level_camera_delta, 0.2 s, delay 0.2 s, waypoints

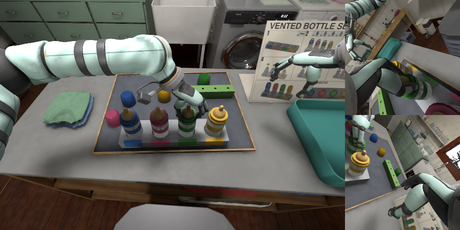R 304 278 300, 0 100 1, -52 0 85, 63, tips 12 2 104, 18 77 105, 3 77 105. L 47 353 257, 2 100 2, -98 2 21, 34, tips 28 -14 104, 12 -61 104, 2 -61 104. Base. Head 3 45. Camera 492, -1 81 59, 100 1 0

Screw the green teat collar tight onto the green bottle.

R499501502500501500499t499500500i500500500m500501500 L498502503499580500485t491460484i505527491m502514496 B500500500 E496498
